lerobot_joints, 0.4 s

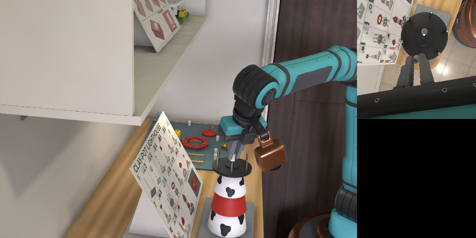R joints -76 13 76 -19 97 -69, 297 666 1043, 28 -20 -94, -58 -81 0, 12. Camera -151 1630 1557, 51 -78 -37, -83 -56 3
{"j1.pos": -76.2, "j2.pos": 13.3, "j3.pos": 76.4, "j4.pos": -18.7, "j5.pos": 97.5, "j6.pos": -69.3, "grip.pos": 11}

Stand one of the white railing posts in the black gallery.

{"j1.pos": -76.2, "j2.pos": 13.3, "j3.pos": 76.9, "j4.pos": -18.6, "j5.pos": 96.9, "j6.pos": -69.1, "grip.pos": 0}
